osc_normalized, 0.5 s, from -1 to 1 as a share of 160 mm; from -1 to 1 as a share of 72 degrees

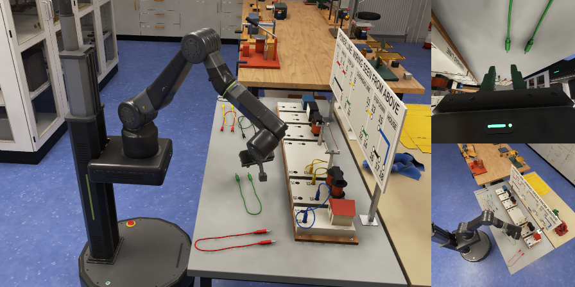R 519 -171 78, -7 68 -73, -96 -25 -15, 30. Base. Camera 460 -1435 854, -6 87 -49, 100 7 2

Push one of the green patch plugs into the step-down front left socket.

[-0.030, 0.025, -0.066, 0.039, 0.109, -0.035, 0.46, 0.000, 0.000, 0.000]
